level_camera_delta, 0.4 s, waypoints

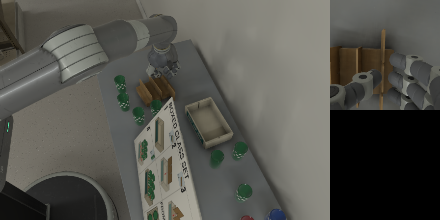R -24 862 741, -1 98 19, 87 -9 49, 9, tips 0 -17 175, 30 15 177, 0 15 178, -30 15 177. Camera 964, -1 84 54, 100 2 0

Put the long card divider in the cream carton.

R499533500500500500501t500499500i500500500m500501500r500500500
